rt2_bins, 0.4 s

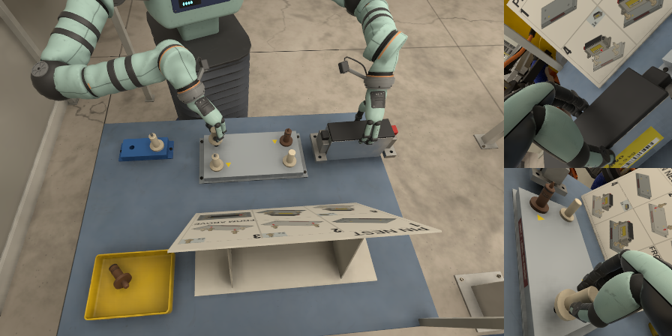R 496 -119 82, 0 0 -100, 94 34 0, 13, tips 13 26 104, 18 52 105, 3 51 106. L 659 225 109, 0 0 -100, -94 34 0, 49, tips 13 -8 105, 17 -70 106, 3 -71 106. Base. Camera 926 -226 677, -43 22 -87, 42 91 3

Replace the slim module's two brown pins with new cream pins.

0 128 127 119 133 128 127 255 128 128 128 128 128 128 128 128 128 128 128 128 128 128 128 146 128 128 128 128 128 128 128 128 128 128 128 128
